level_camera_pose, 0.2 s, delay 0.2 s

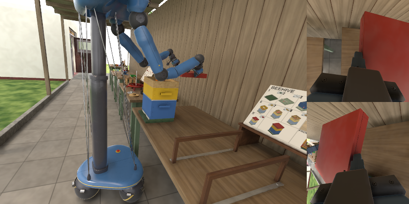R 390 106 1285, 21 60 77, 57 56 -60, 0. L 298 96 1590, 59 81 -3, 17 -16 -97, 0. Base. Camera 1227, 3 29 96, 100 -9 0
R597526571521560577557556440000 L575524648559581497517484403000 B500500500

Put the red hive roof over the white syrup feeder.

R597526573520559578558557441000 L575523646560580495516483403000 B486502500
